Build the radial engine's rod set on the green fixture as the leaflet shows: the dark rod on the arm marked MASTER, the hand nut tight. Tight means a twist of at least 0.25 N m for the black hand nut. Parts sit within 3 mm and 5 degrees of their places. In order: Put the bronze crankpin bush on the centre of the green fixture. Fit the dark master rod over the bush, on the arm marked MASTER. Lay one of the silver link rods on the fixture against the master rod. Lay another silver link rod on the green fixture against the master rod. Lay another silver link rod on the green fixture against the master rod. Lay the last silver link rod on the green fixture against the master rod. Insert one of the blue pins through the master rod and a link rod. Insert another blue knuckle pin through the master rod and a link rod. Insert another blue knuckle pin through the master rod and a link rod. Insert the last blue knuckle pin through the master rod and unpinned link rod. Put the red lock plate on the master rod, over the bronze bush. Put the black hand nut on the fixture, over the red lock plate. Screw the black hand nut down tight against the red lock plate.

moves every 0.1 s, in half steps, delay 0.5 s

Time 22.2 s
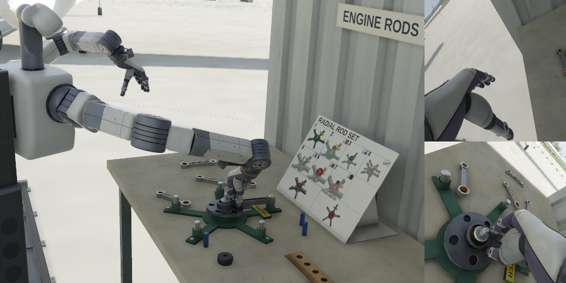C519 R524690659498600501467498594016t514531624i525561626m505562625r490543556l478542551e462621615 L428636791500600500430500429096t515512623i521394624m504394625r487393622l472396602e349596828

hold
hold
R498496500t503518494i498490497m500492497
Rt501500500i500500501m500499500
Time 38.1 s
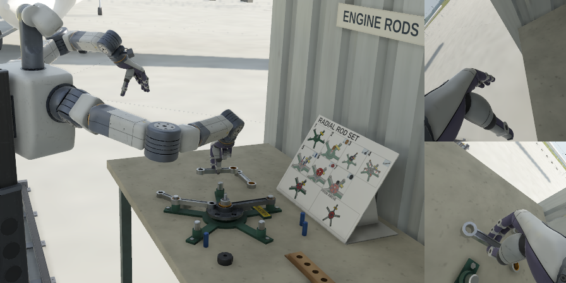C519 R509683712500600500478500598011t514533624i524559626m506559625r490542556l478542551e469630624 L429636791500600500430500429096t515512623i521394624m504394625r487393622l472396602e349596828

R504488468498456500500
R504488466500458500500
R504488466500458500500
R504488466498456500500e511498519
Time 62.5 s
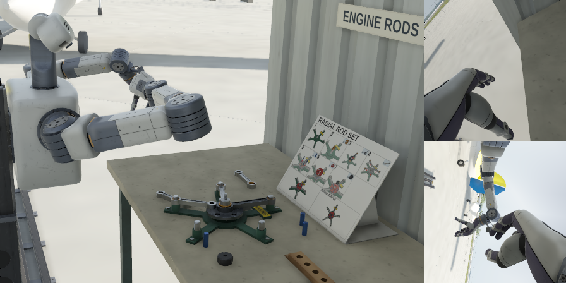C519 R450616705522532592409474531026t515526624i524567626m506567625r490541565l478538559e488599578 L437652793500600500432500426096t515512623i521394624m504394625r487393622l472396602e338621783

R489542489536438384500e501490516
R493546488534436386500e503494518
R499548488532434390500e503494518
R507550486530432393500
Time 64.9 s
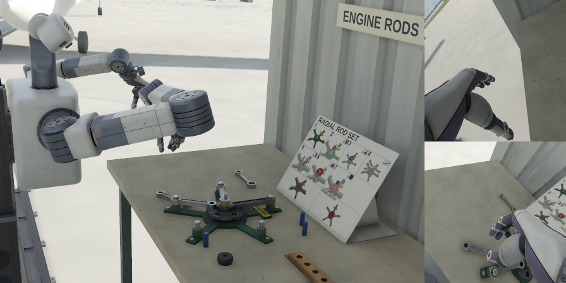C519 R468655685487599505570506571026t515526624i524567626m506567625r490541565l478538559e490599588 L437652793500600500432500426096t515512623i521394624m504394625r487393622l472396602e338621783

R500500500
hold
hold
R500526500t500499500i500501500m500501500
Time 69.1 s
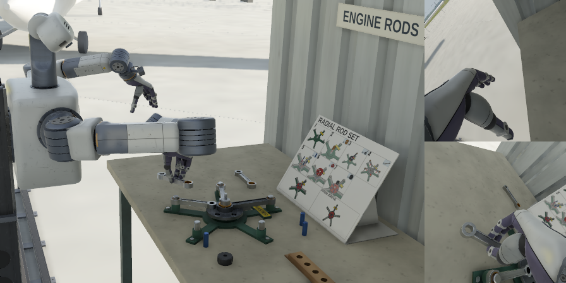C519 R476678682500600500565500576011t515533624i523559626m506559625r490541557l479540552e493612588 L437653793500600500432500426096t515512623i521394624m504394625r487393622l472396602e338621783

R592500425500508500500e466506432
R592498425500508500500
R594498425500508500500
R594498425500508500500
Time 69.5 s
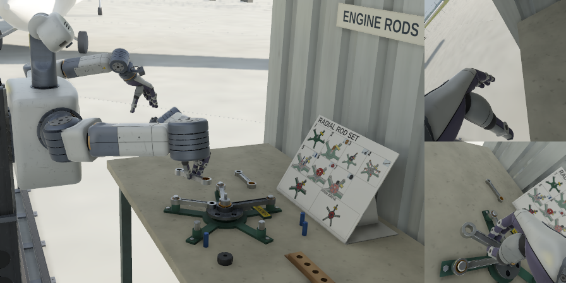C519 R491672669500600500569500573011t515533624i523559626m506559625r490542556l478541551e488610569 L437652793500600500432500426096t515512623i521394624m504394625r487393622l472396602e338621783

R590508427500508500500
R584524432500506498500
R565544447498506498500
R540558468
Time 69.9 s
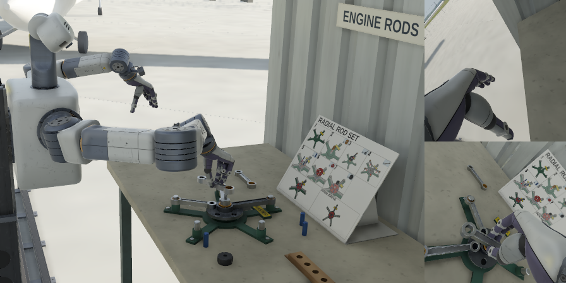C519 R512672653500600500573500569011t515533624i523559626m506559625r490542556l478541551e480612553 L437652793500600500432500426096t515512623i521394624m504394625r487393622l472396602e338621783

R515548489500502500500
R504526498
hold
hold
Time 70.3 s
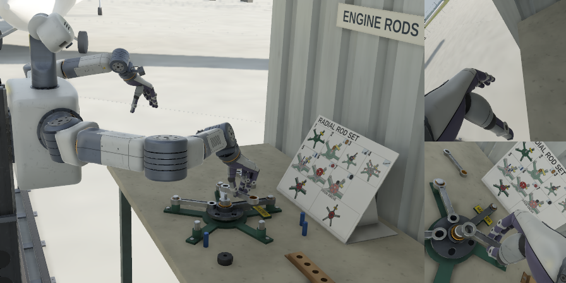C519 R527674640500600501575500566011t515533624i523559626m506559625r490542556l478541551e477614548 L437652793500600500432500426096t515512623i521394624m504394625r487393622l472396602e338621783

R498498500
hold
R498500500502500500500
R498502502506502500500
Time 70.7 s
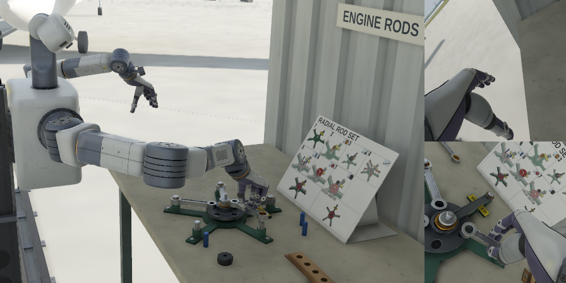C519 R532683636500600500577500564011t515533624i523559626m506559625r490542556l478541551e477617548 L437653793500600500432500426096t515512623i521394624m504394625r487393622l472396602e338621783

R498506502
R498512502504502498500
R500520500
R498526500502500500500e502504502
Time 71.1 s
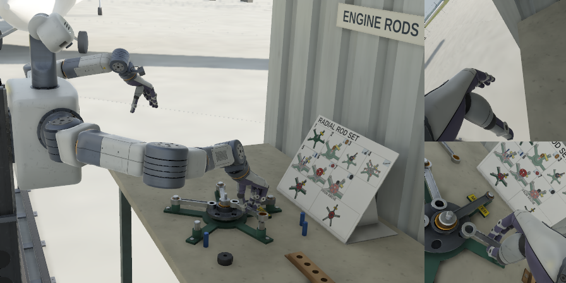C519 R532683636500600500577500564011t515533624i523559626m506559625r490542556l478541551e477618548 L437652793500600500432500426096t515512623i521394624m504394625r487393622l472396602e338621783

R500526500e502502502
R500524500e506504508
R500518500
hold
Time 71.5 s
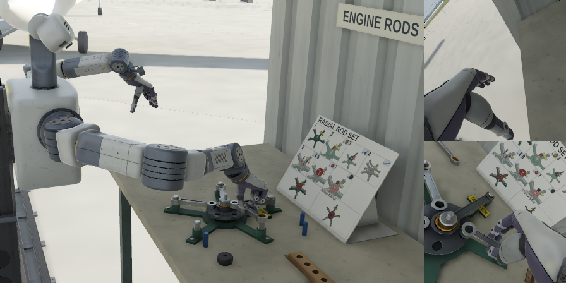C519 R532685637500600503577497563011t515533624i523559626m506559625r490542556l478541551e476618547 L437652793500600500432500426096t515512623i521394624m504394625r487393622l472396602e338621783

hold
hold
Rt501508497i499495498m500496498
Rt500499500i500499500m500499500
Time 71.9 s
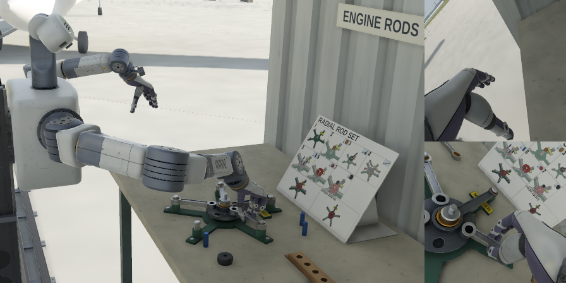C519 R532690636500600504577497563011t515533624i523559626m506559625r490542556l478541551e477620548 L437653793500600500432500426096t515512623i521394624m504394625r487393622l472396602e338621783

Rt500498500i500502500m500502500
Rt500496500i500505500m500505500
Rt500494500i500510500m500508500r500499502l500499501
Rt500494500i500508499r501497503l500499504
R500500500t500498500i500504499r500499506l500499503
Rm500501500r500499504l501499506
Rr500500503
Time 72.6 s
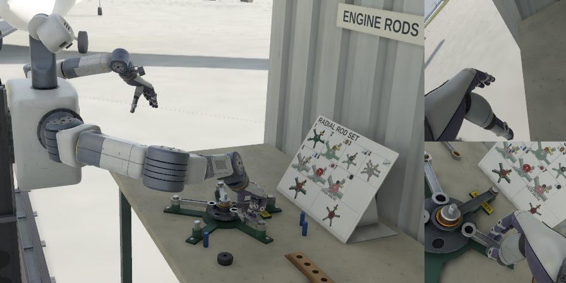C519 R532691637500600504577497563015t514531624i523560626m507561625r490542556l478541551e477620548 L437652793500600500432500426096t515512623i521394624m504394625r487393622l472396602e338621783

R500484502r500500502l501499504
R500460508r500500502l500500502
R500444532500502500500t500499500i500501500r500500502
R502450570498506500500m500501500r500500502l500500501
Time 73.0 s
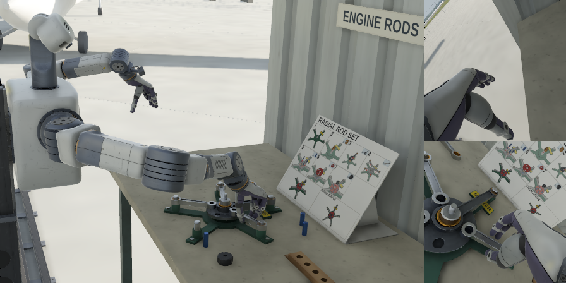C519 R532691636500600504577497563028t514525624i523568625m507568626r490540560l478540554e477620548 L437652793500600500432500426096t515512623i521394624m504394625r487393622l472396602e338621783

R502468604498510500500r500500502
R506486620498512500500
R503498624498512500500e552490613
R503500624498512500500e546492621
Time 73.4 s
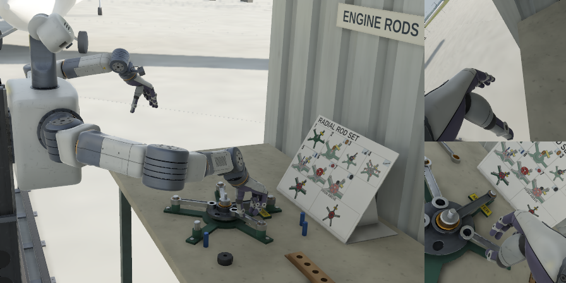C519 R532686637500600504577497563027t515526624i523568625m507568626r490540564l479539559e477619548 L437652793500600500432500426096t515512623i521394624m504394625r487393622l472396602e338621783

R503500624498512500500e537492626
R503500626500512500500
R503500626500512500500
R503502624500512500500
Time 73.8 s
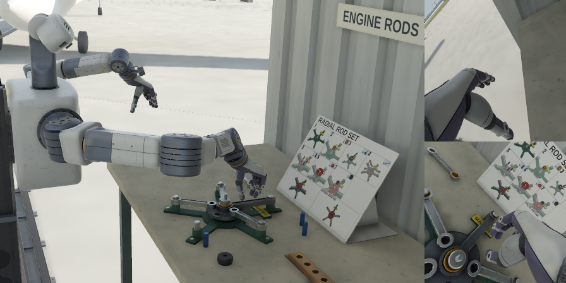C519 R533681657500600503581498558028t514525624i523568625m507569626r490540566l479539560e485616561 L437653793500600500432500426096t515512623i521394624m504394625r487393622l472396602e338621783

R503500624498512500500
R503500624498512498500
R503500624498512498500
R503502626500512498500
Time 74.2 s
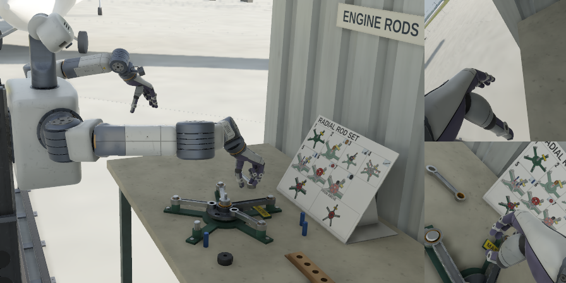C519 R534681681500600502586499552028t514525624i523568625m507569626r490540566l479539560e493615584 L437653793500600500432500426096t515512623i521394624m504394625r487393622l472396602e338621783

R503504622500512500500
R504512618500510500500e438546643 Le500500498
R503526598500508498500e435562627
R501550562498506498500e441562589
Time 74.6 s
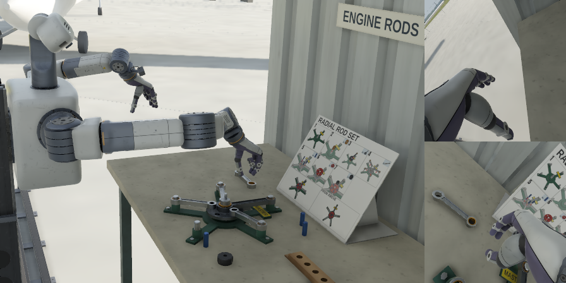C519 R534681704500600501590500545028t514525624i523568625m507569626r490540566l479539560e493616610 L437652793500600500432500426096t515512623i521394624m504394625r487393622l472396602e338621783

R503552528
R506532506500502498500
hold
hold
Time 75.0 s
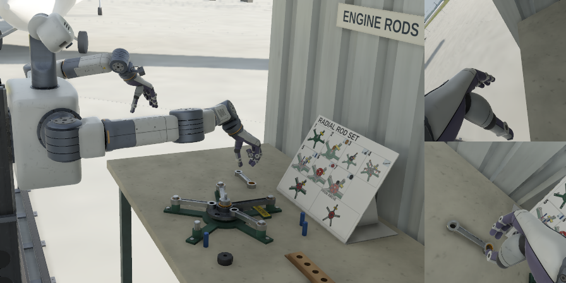C519 R535682728499600500593501538029t514525624i523568625m507569626r490540566l479539560e485622637 L437652793500600500432500426096t515512623i521394624m504394625r487393622l472396602e338621783

hold
R498518500
R498538500502500500500
R498548500
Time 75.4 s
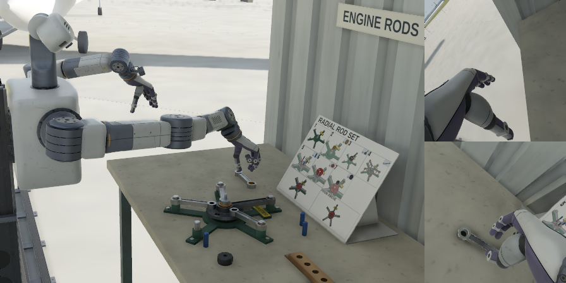C519 R535690734500600499593500536029t514525624i523568625m507569626r490540566l479539560e477631650 L437652793500600500432500426096t515512623i521394624m504394625r487393622l472396602e338621783

R500542500t501505500i500496500m500494500
R498528500
R500514500m500494500
Rt500504500i500496500m500494500
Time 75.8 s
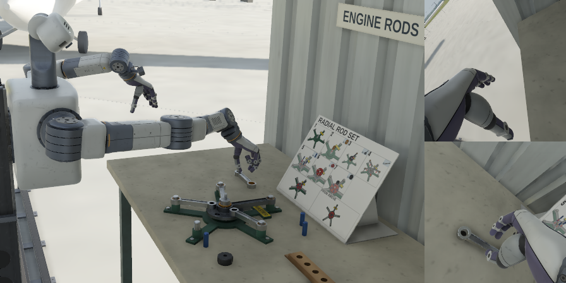C519 R535693733500600500593500536029t514525624i523568625m507569626r490540566l479539560e476632650 L437652793500600500432500426096t515512623i521394624m504394625r487393622l472396602e338621783

Rt500504500i500496500m500494500
Ri500496500m500499499
Rt500499500i500496500
Ri500496500
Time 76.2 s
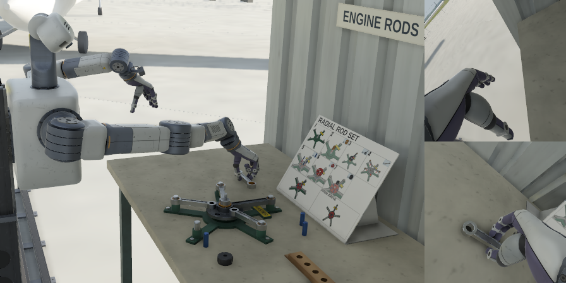C519 R535699734500600500593500536020t515530624i523565625m507563626r490540566l479539560e475635651 L437652793500600500432500426096t515512623i521394624m504394625r487393622l472396602e338621783

Rt500504499i500499500m499497500
Rt501511497i499497498m499494498r500500498l500500498
Rt501517495i499494497m499492497r500500497l501500497
Rt502518494i499493497m500492496
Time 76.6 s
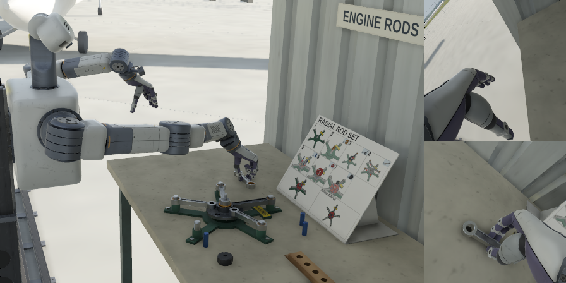C519 R535699734500600500593500536014t515532625i523561625m507561626r490540566l479539560e475636651 L437652793500600500432500426096t515512623i521394624m504394625r487393622l472396602e338621783

R500484500r500500497l501501497
R500458500t501516495r500500497
R500424498l500500498
R500400494m499492497r500500497l500500498
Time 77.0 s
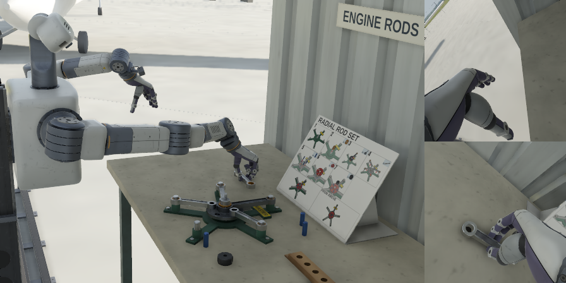C519 R535699734500600500593500536013t515533624i523560625m506560625r490540565l478539559e475636651 L437652793500600500432500426096t515512623i521394624m504394625r487393622l472396602e338621783

R493392478500506500500
R483400451500514502500r500501497l500501498
R474426421500520502500
R467456396500526500500
